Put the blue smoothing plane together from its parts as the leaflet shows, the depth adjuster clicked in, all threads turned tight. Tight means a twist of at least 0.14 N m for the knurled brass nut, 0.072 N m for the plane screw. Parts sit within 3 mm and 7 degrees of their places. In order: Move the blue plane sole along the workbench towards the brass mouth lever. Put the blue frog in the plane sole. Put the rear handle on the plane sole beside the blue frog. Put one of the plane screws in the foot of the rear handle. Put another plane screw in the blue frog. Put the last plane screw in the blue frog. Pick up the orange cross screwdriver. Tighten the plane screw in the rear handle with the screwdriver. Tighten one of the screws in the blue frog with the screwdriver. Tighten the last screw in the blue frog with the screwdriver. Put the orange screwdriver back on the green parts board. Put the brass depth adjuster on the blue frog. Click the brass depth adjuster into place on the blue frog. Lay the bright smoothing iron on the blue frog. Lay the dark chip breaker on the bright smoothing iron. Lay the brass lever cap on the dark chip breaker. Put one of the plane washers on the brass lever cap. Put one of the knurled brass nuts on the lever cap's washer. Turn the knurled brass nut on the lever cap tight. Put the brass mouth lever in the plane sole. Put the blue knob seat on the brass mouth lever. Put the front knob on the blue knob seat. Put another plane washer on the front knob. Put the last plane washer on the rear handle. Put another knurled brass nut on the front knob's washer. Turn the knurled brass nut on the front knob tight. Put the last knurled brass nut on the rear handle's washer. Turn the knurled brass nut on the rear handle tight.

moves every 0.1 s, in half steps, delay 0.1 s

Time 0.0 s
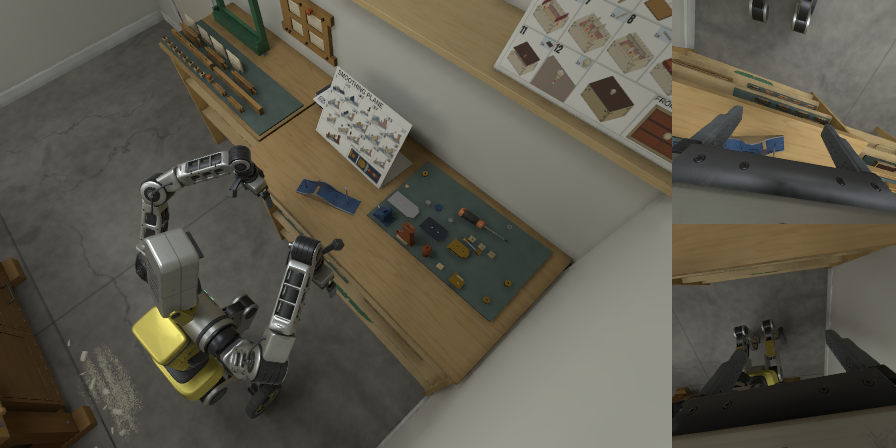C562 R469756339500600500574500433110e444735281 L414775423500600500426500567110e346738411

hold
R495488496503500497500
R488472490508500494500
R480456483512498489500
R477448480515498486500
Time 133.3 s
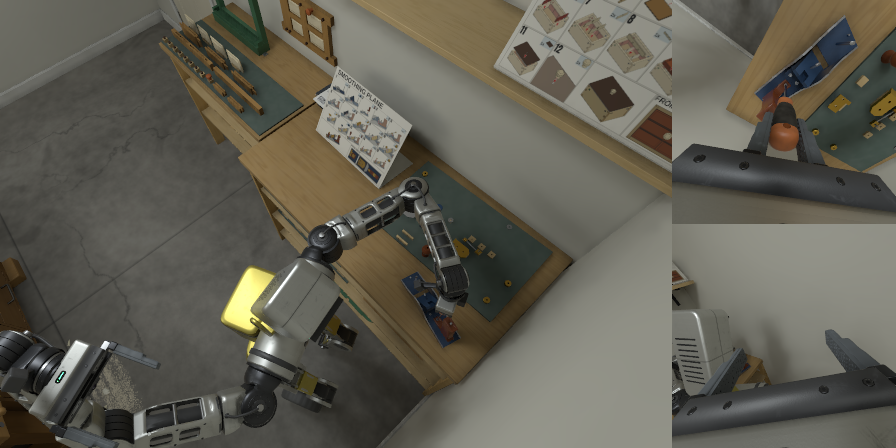C562 R412658256592524469470493405110e372710243 L564784326510599495546500589031e542741399

L502508501499536502500
L500508500500534500500
L500508500500522500500
hold
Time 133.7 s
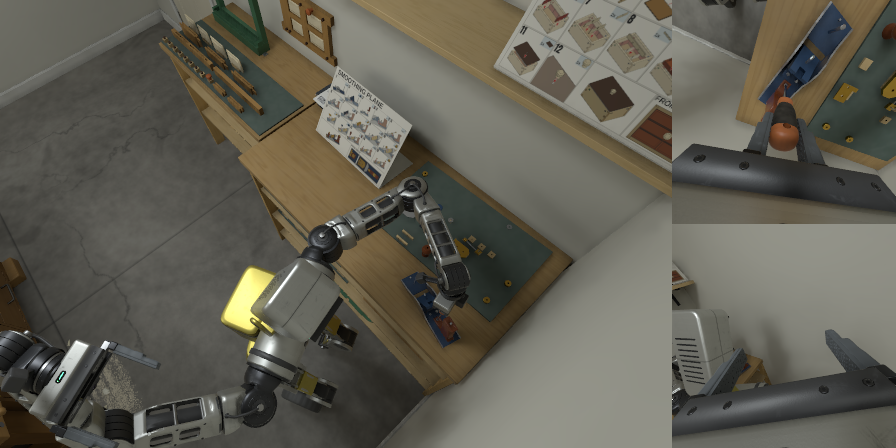C562 R412658256592524469470493405110e372710243 L564784326508599492563501578031e541742399

hold
L500508500500488500500
L500506500500474500500
L500506500500480500500
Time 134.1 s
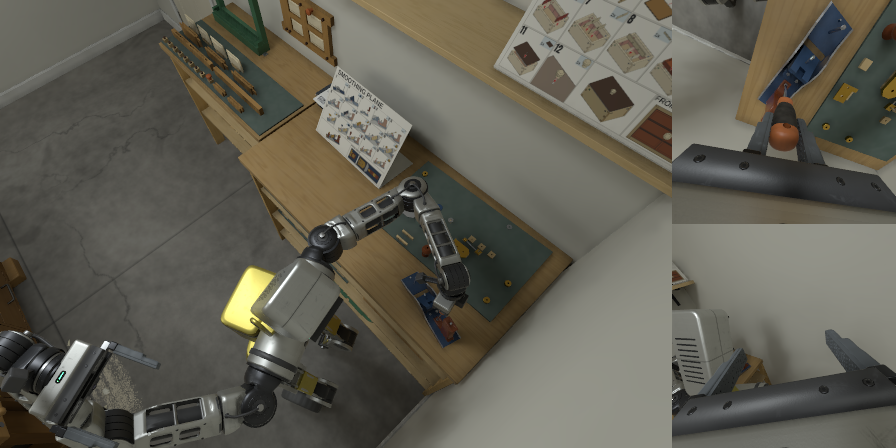C562 R412658256592524469470493405110e372710243 L564784326509599493556501583031e541741399

L500502500500492500500
L500496500
L502490501500492500500
L502488501500456500500
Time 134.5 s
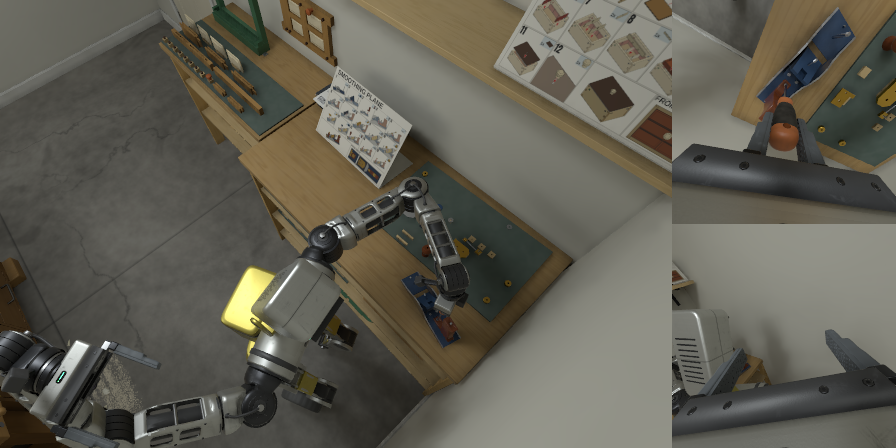C562 R412658256592524469470493405110e372710243 L564783327509599494552501586031e541741399

L500492503500418500500
L500494503500400500500e505484488
L500494506500396500500
L499492510500396500500
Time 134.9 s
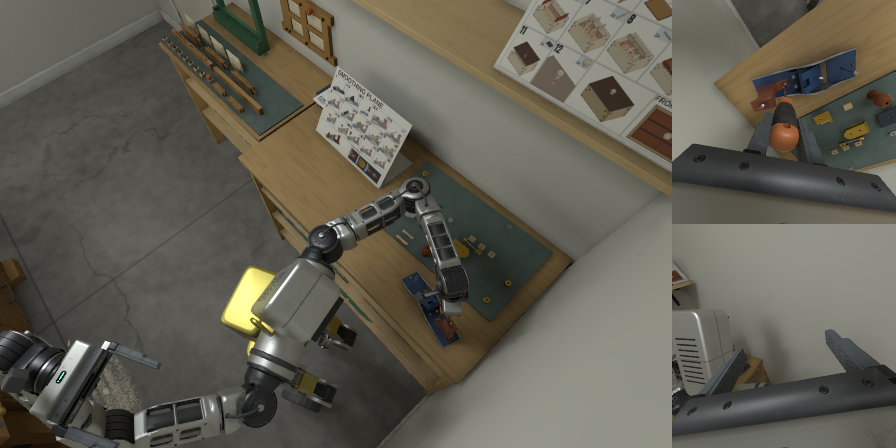C562 R412658256592524469470493405110e372710243 L564782327511599501485500599031e543739396

L499494510500398500500
L499496510500396500500
L498500511500396500500
L499500513500396497500
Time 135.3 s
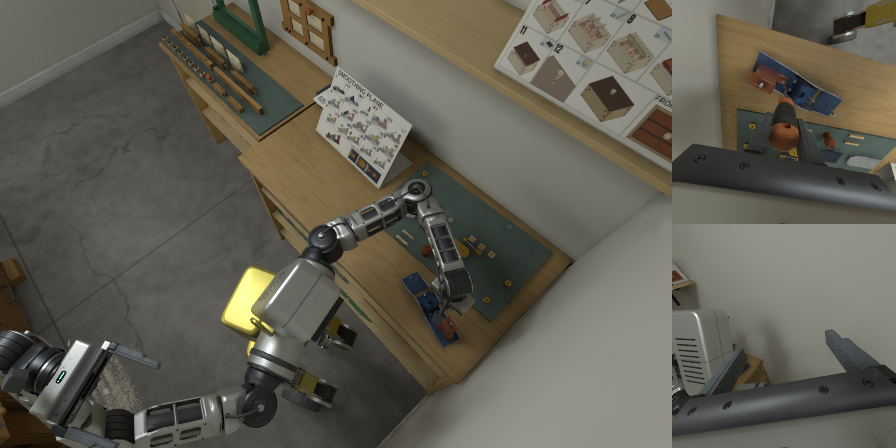C562 R412658256592524469470493405110e372710243 L564781329507599508426500567031e543738395

L498500511501396498500e501494496
L499500510500396500500e499492502
L499500510500396500500
L499500510500396500500
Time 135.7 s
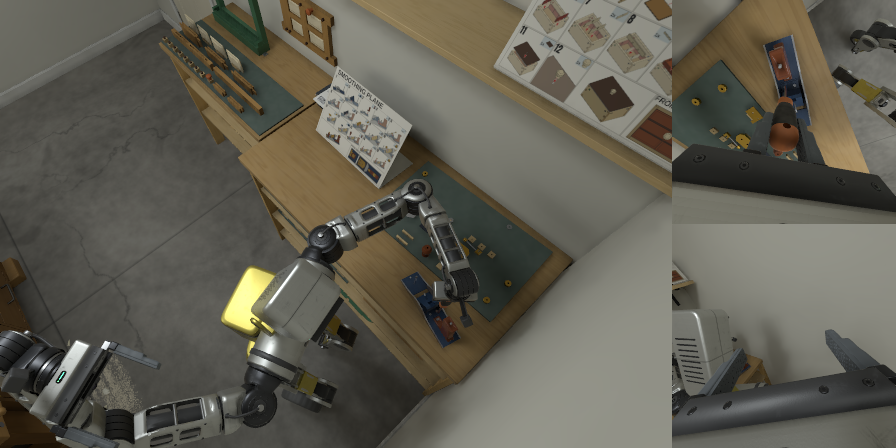C562 R412658256592524469470493405110e372710243 L563781332499599511401500486031e543737394

L499500507500398500500
L500500506501398498500
L499500504501396498500
L499500502500396500500e491494516
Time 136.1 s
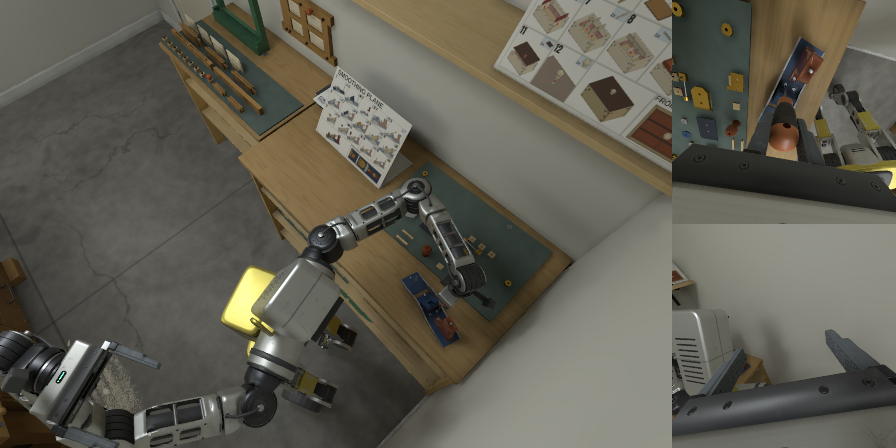C562 R412658256592524469470493405110e372710243 L563781333492599508439501421031e543738396

L500498500498396499500
L500498500501396498500
L500500500500396500500
L501500498500396500500
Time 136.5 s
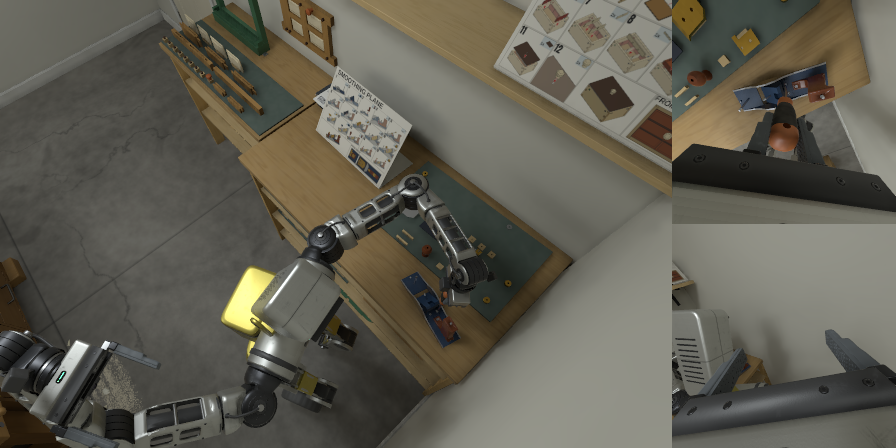C562 R412658256592524469470493405110e372710243 L563781333489599499513501401031e541737399

L500500497500396500500
L498498499500396500500
L500498500500404500500e488490516
L502500501500440500500
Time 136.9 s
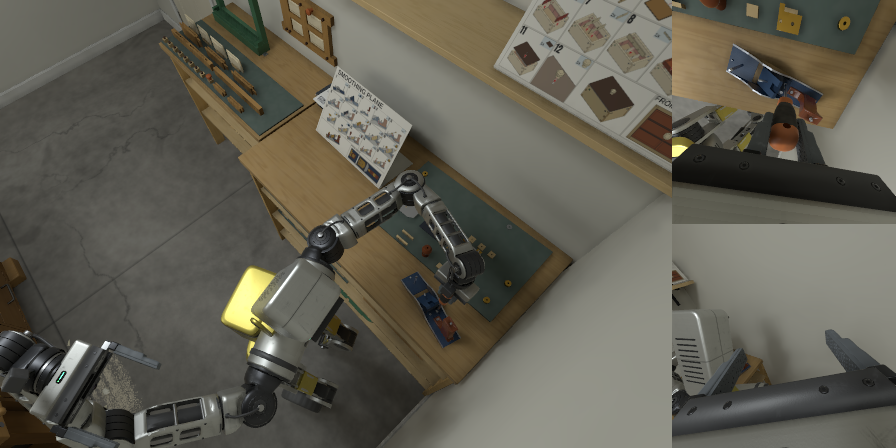C562 R412658256592524469470493405110e372710243 L563781333492599492573500431031e539737402

hold
hold
L500500500
L500500500500500500500
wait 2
L500504500
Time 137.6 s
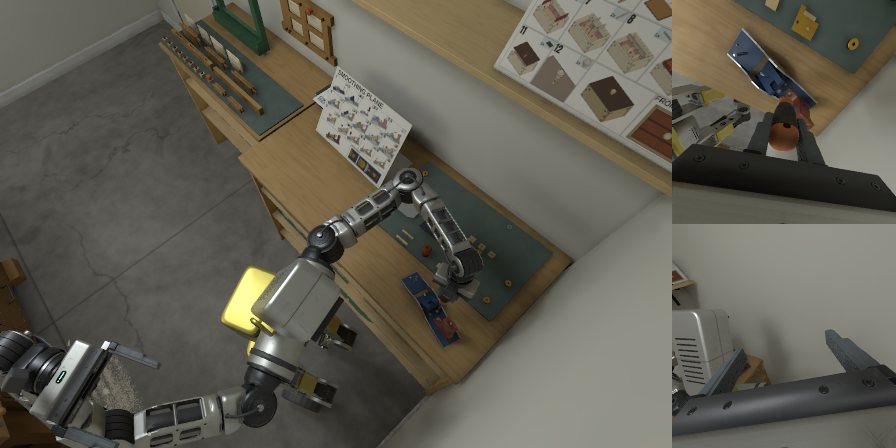C562 R412658256592524469470493405110e372710243 L563781333493599491583500445031e538736404

L497508500
L497508500
L500506500
L500504500
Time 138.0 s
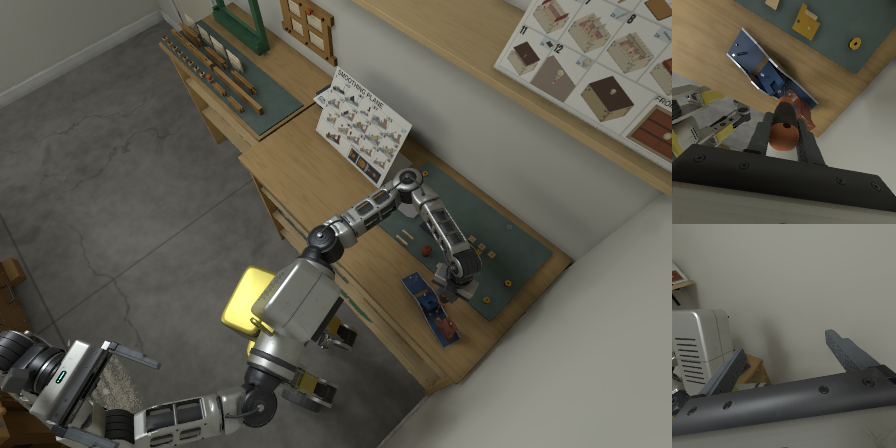C562 R412658256592524469470493405110e372710243 L563783333493599491583501445031e538737404

L500504500500498500500
L500506500
L500506500500500500500
hold
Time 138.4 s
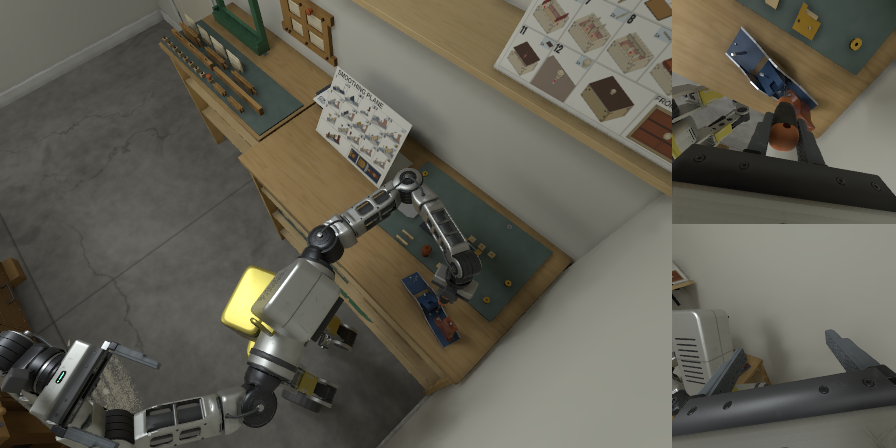C562 R412658256592524469470493405110e372710243 L563784333494599491584500445031e538737404

hold
L500504500502548501500
L500506500502596501500
L500506500502612501500
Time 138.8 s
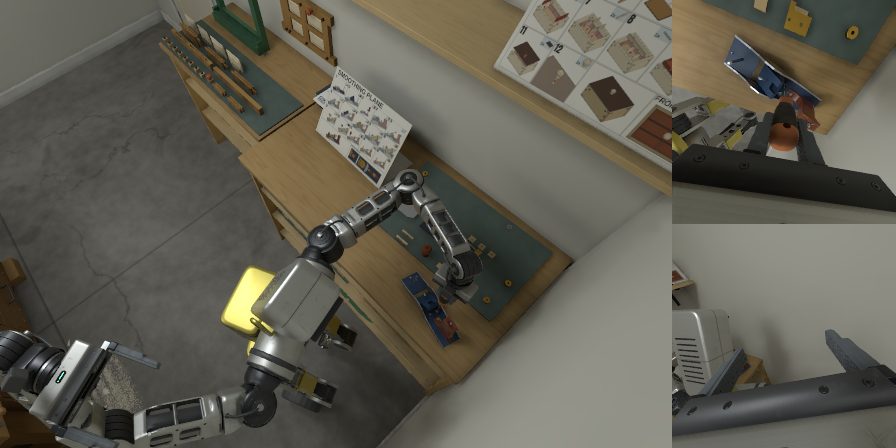C562 R412658256592524469470493405110e372710243 L563784333491599494560501420031e539738402

L499506502500614500500
L500506503500614500500
L502506501500616500500e509498484
L502506501500616500500
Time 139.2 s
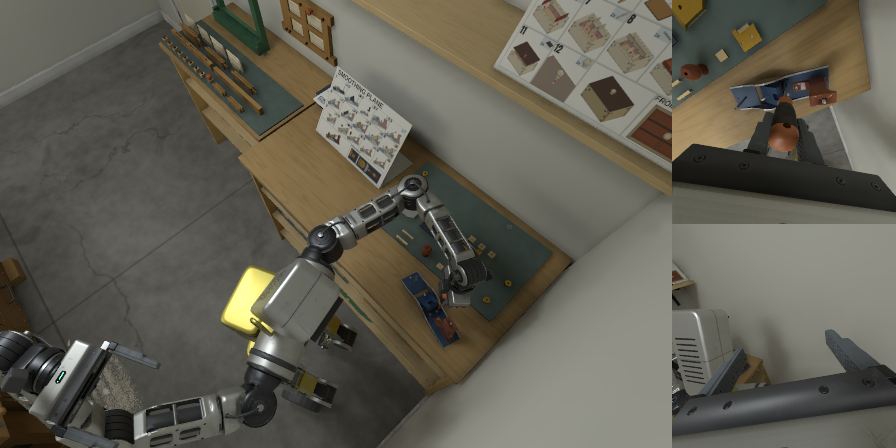C562 R412658256592524469470493405110e372710243 L563784333489599503479501402031e542738398

L502506501500614500500
L502506501500614500500
L502506501500616500500
L503506500500616500500e500500500
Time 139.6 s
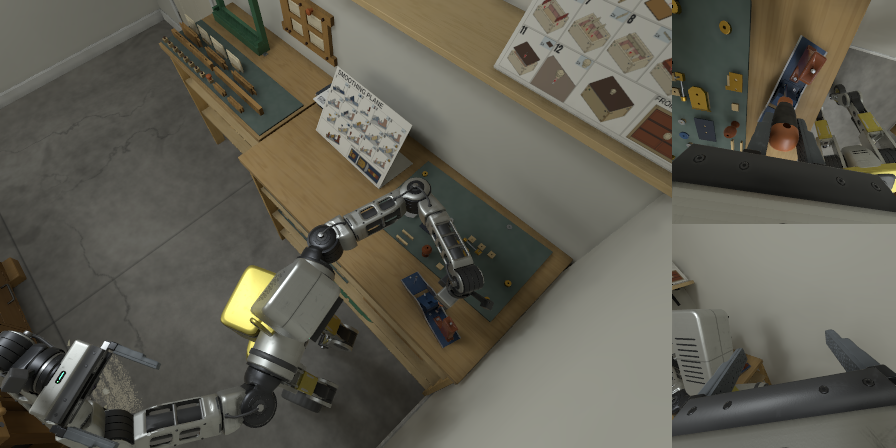C562 R412658256592524469470493405110e372710243 L563784334495599510413501452031e543739396

L503506500499614502500
L503506500499614502500
L503506500497616500500
L501506498497616500500e491500516
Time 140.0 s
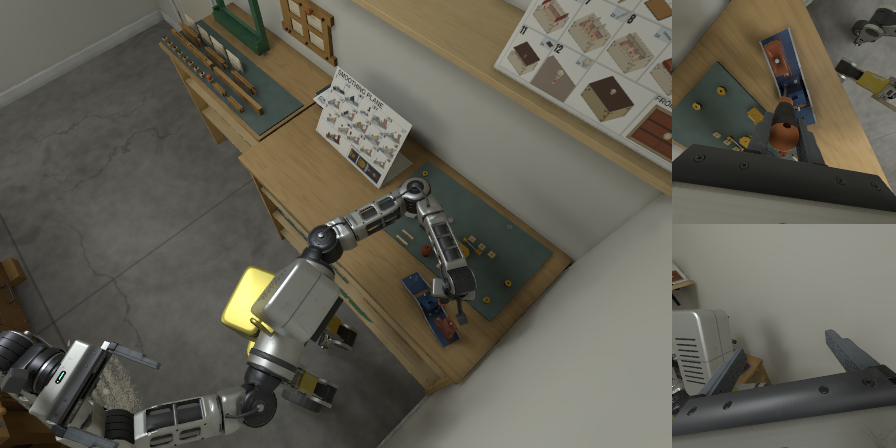C562 R412658256592524469470493405110e372710243 L563784334504599511406501534031e542739397

L503506497499614502500
L503506497499614502500
L501506498499616502500
L501506498499616502500
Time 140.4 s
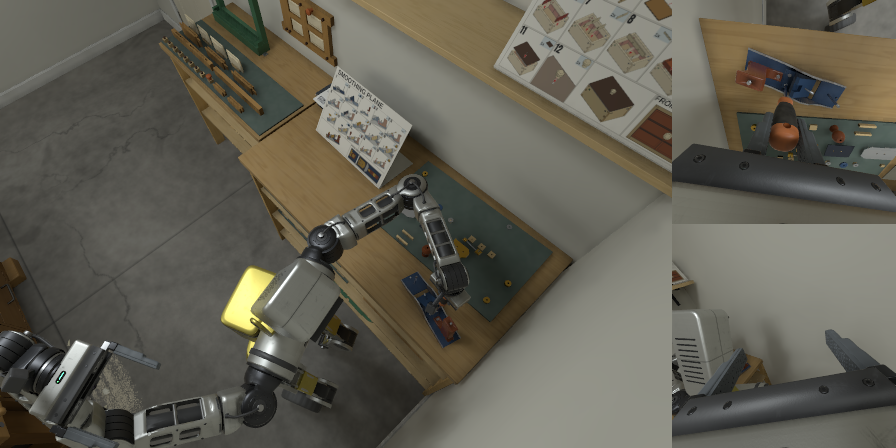C562 R412658256592524469470493405110e372710243 L564784334511599504464500593031e540740401

L500506497499614502500
L500506497499614502500e487502521
L500506497499608502500
L500506497499568502500
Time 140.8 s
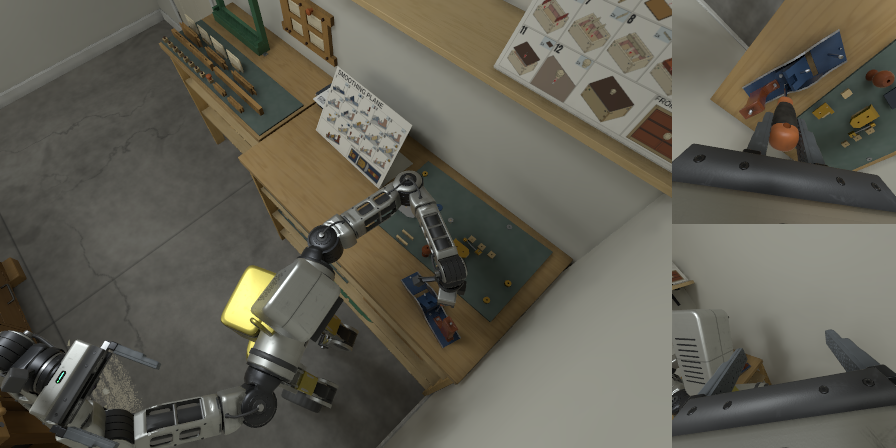C562 R412658256592524469470493405110e372710243 L564784333510599494545501589031e538740405

L498506499500526500500
hold
hold
hold
L500500500
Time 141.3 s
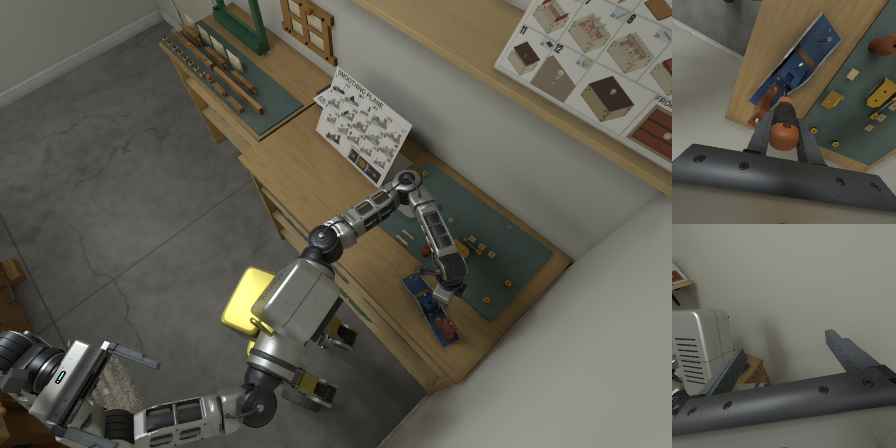C562 R412658256592524469470493405110e372710243 L564784333510599494555500583031e538741405

L500492500499492502500
L500492500499452502500
L500494500500410500500
L500498500500390500500
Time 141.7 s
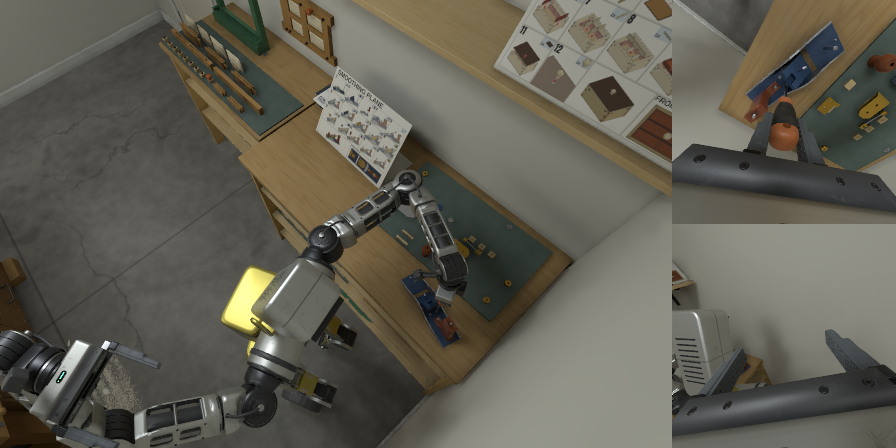C562 R412658256592524469470493405110e372710243 L564783333511599497523501597031e538740404

L502500501500386500500
L502500501500386500500e510490482
L499500502500388500500
L497498500500386500500
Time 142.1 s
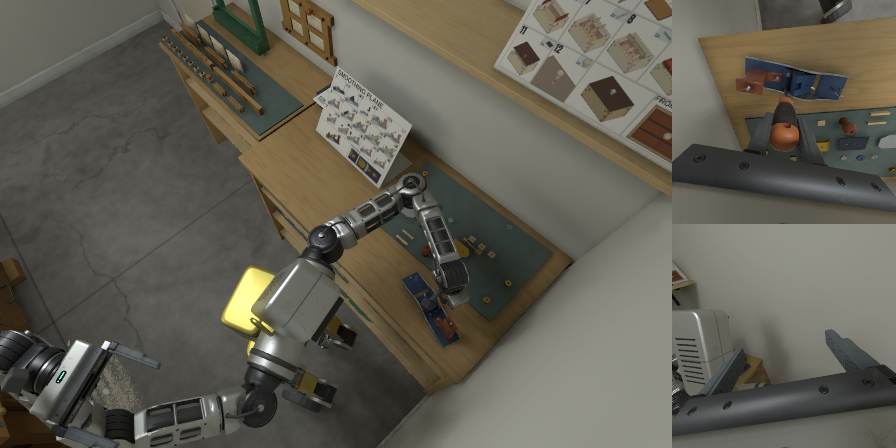C562 R412658256592524469470493405110e372710243 L564783334509599506442501582031e541739400

L497500500500386500500
L500500500501386498500e507494485
L500500500501386498500
L498498499498386499500
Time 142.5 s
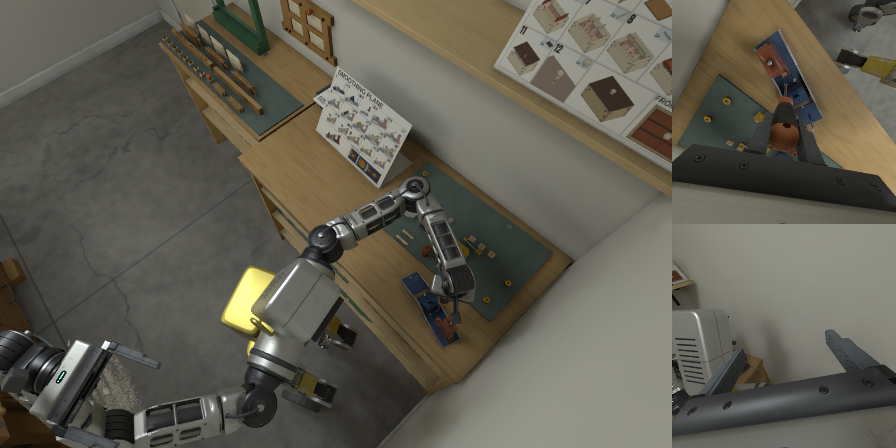C562 R412658256592524469470493405110e372710243 L564783334502599511400501509031e543738396

L497500500498386499500
L500500500500386500500e499494502
L498500499500388500500
L498498499501388498500
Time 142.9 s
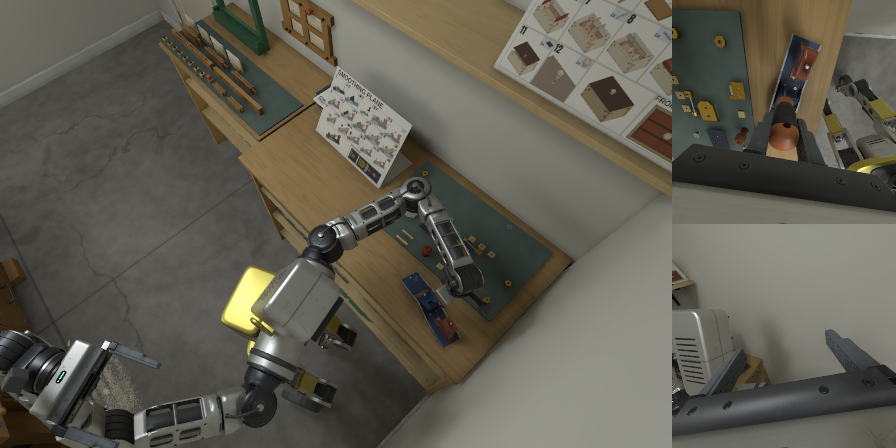C562 R412658256592524469470493405110e372710243 L563783334493599508428500431031e542737396

L498500499501386498500
L498500499500386500500
L501500498500386500500e490494518
L501500498500386500500
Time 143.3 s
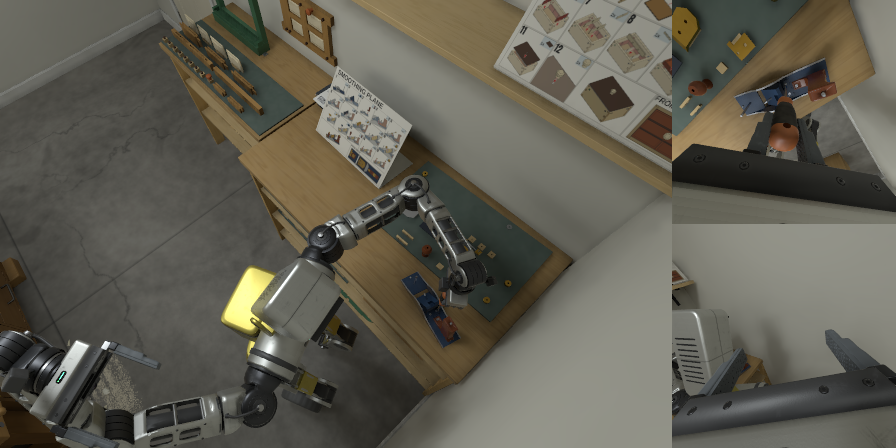C562 R412658256592524469470493405110e372710243 L563783333489599500505501400031e541737399

L501498498500386500500
L500500500500386500500
L500500500500394500500
L500502500500434500500
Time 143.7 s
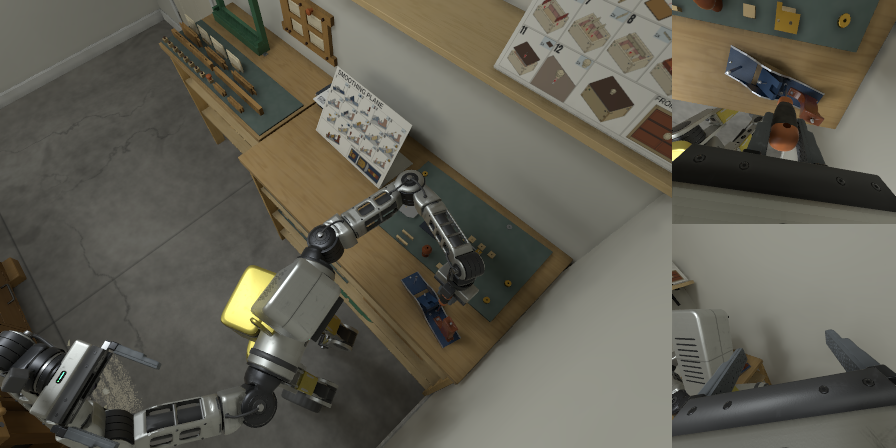C562 R412658256592524469470493405110e372710243 L563783333492599492577501437031e538737403

L500504500500476500500
L500508500
L500508500500508500500
L500506500500548500500
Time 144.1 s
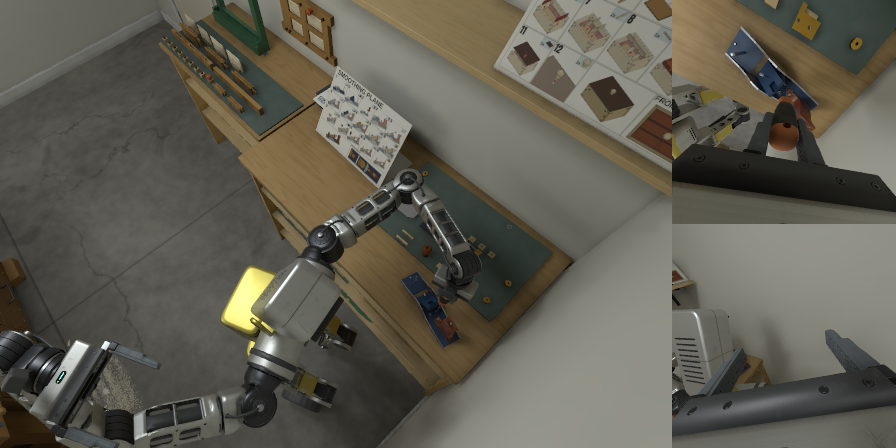C562 R412658256592524469470493405110e372710243 L563784333493599491582500443031e538738404

L500506500500590500500e510496482
L500506500500610500500
L499506502500616500500
L500506503500616500500
